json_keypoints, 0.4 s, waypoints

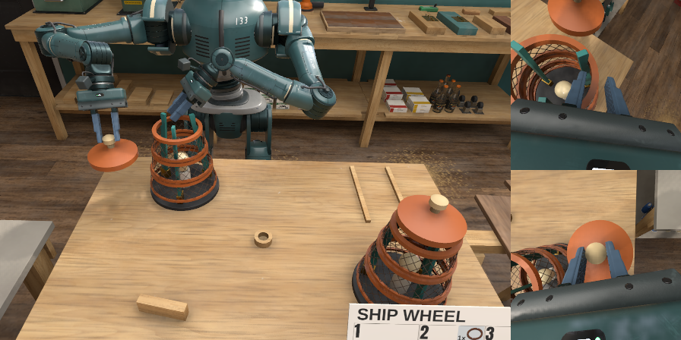R 511 -268 230, 51 12 -85, 21 -98 -1, 31. L 381 -124 229, 28 -68 -68, -92 -38 1, 30. Base. Camera 1286 109 766, -77 1 -63, -1 100 2
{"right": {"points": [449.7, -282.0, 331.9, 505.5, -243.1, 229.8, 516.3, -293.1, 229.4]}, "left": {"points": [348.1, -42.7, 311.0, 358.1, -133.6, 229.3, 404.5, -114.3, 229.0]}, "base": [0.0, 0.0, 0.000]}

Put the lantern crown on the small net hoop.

{"right": {"points": [415.5, -249.8, 431.2, 466.9, -211.7, 329.1, 475.8, -229.6, 328.9]}, "left": {"points": [349.9, 21.4, 372.9, 380.8, -64.8, 291.3, 421.7, -35.6, 291.5]}}
